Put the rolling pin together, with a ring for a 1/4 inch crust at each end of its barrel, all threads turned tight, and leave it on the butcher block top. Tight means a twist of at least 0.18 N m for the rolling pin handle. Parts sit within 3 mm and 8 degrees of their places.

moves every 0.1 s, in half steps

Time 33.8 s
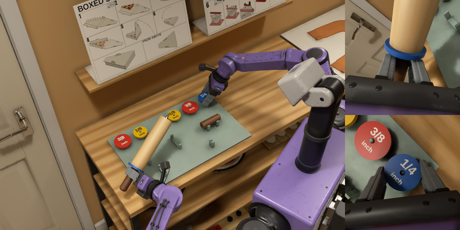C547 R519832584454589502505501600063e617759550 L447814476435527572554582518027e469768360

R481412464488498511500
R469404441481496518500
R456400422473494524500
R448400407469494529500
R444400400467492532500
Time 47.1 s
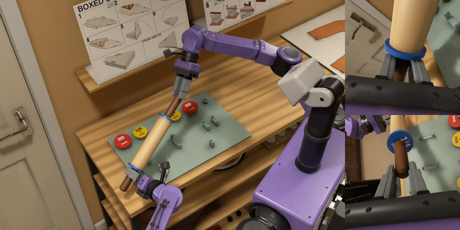C547 R492774527470575440445537574026e589753546 L447814476435527572554582518027e469768360

R500500497
hold
R500500497500500500520
hold
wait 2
R501500498500500503500
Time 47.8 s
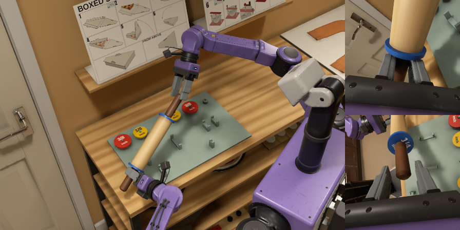C547 R492774526470575440445538574046e589753546 L447814476435527572554582518027e469768360

R498504496494504510500
R494506492487508518500
R491510486478512526500
R489512485474516530500
R489512485472516532500
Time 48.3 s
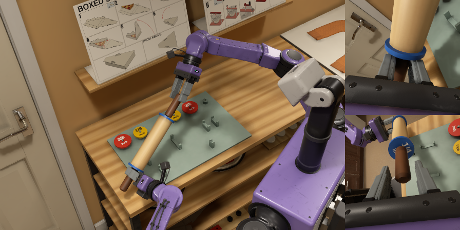C547 R490776525459565436444538574046e594759548 L447814476435527572554582518027e469768360

R491508486475516531500
R494504489483510522500
R497502492489508512474
R498500496481516489500
R500500497466530463500
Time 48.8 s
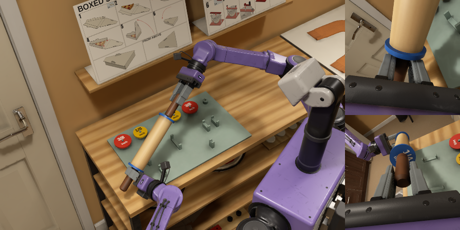C547 R489777523447552433444538574029e600766549 L447814476435527572554582518027e469768360

R501500498447548436500
R501498498433564415500
R501498498423574403500
R501500498418578396500e502492501
R500498500416580395500
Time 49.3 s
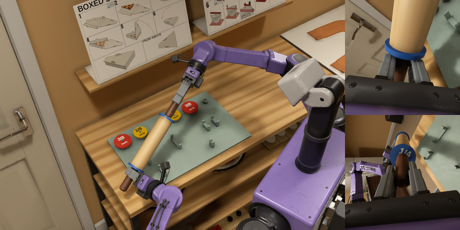C547 R489777523447551432498579561027e600764549 L447814476436526572554582518027e469768360

R500500500418580394500
R500498500418580394500
R500500500418580394500
R501500498416580392500
R501500498416580392500
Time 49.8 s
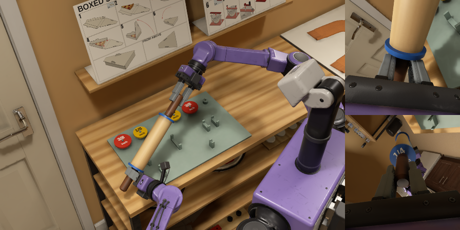C547 R489777523446550432575564487027e601762549 L447814476436527572554582518027e469768360

R501500498417580391500e502488501
R501498498417580391500
R501500498417578391500
R501500498418578394500
R501500498425570403500
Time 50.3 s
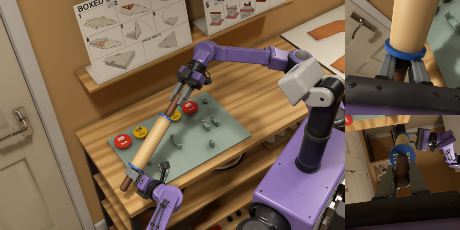C547 R489777523446550432570482431027e601760550 L447814476435527571554582519027e469768360

R503500500436560418500
R503498500458540445500
R503498500477522469500
hold
hold
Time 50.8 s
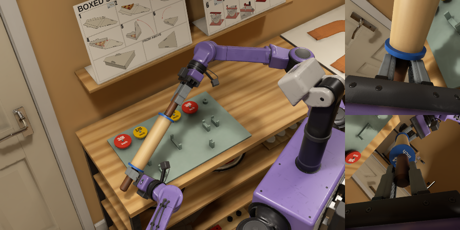C547 R489777523445550433536442427027e602758550 L447814476435527571554582519027e469768360

R500500500
L501496498502502501500
hold
L503496500
R503498500503498500519
R503498500508494507500
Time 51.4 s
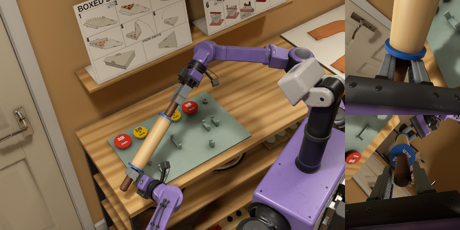C547 R489777523446550433536441427046e602758550 L447814476436527572554582518027e469768360

R501498498517484520500
R501500498537466546500
R501500498557446571500
R501500498571432592500
R501498498579424601500
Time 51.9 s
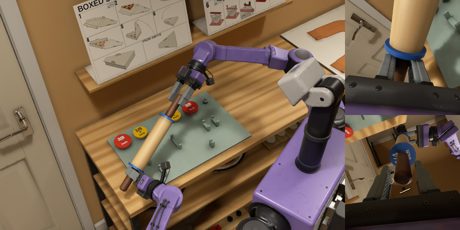C547 R489777523446550433571484431046e601759550 L447814476436527572554583518027e469768360

R501500498584422605500
R501498498584420608500
R501500498585420606500
R501498498584420608500
R501500498584420608500
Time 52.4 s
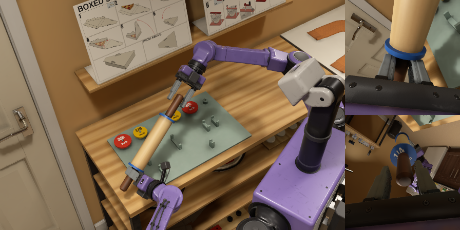C547 R489777523446550432575565489046e601762549 L447814476436527572554583518027e469768360

R501500498584420608500
R502498501584420608500e496518499
R502500501585422606500
R502498501585422606500
R501498498584420608500
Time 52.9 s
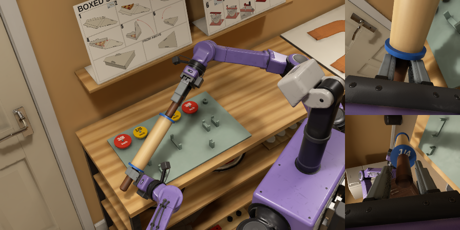C547 R489777523446551433505582558046e600765549 L447814476436527572554583518027e469768360

R501498498584420608500
R501500498582420606500
R500500500584420608500
R501500498585420606500
R501500498585420606500
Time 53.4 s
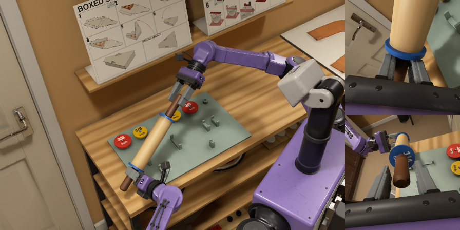C547 R489777523446551433430517569046e600767549 L447814476436527572554583518027e469768360

R501498498585420606500
R501498498584420608500
R501498498582420606500
R501500498582420606500
R500498500581424602500
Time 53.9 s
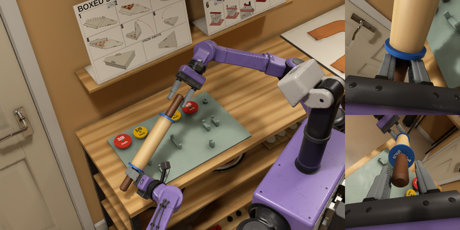C547 R489777523446551433424436512046e599769549 L447814476436527572554583518027e469768360

R500500500567438585500
R501500498548454561500
R503500500529472536500
R503498500512488516475
R502498501491508489500
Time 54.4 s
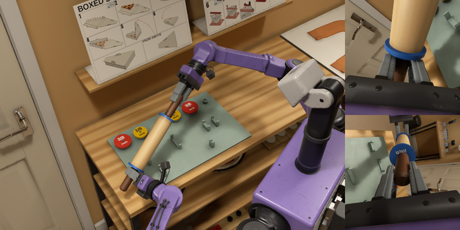C547 R489777523446551433451416476027e599770549 L447814476436526572554582518027e469768360

R501498498471528464500
R501498498449550434500
R501498498433564415493e500496500
R501498498424574402504
R500500500418578396500
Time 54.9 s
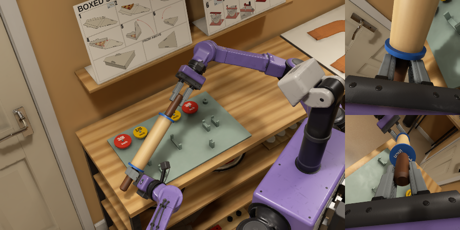C547 R489777523446551433419448526027e599769549 L447814476436526572554582518027e469768360

R502500501418580394500
R502500501418580394500
R503500500418580394500
R501498498416580392500
R501498498416580392500
